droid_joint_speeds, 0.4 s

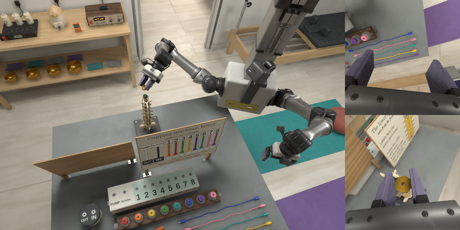R joints 58 119 -19 116 -92 72 39, 317 -584 412, 76 -39 -51, -46 -89 0, 27. L joints 128 12 -100 56 -57 109 -133, 560 80 393, 0 0 -100, 0 100 0, 94. Torso joints 336. Base. Camera 1002 -340 1258, -54 -7 -84, -20 98 5

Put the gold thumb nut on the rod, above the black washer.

[0.07, 0.04, -0.03, 0.09, 0.03, 0.01, 0.05, 0.84, 0.00, 0.00, 0.00, 0.00, 0.00, 0.00, 0.00, 0.00, 0.000, 0.000, 0.000, 0.000]
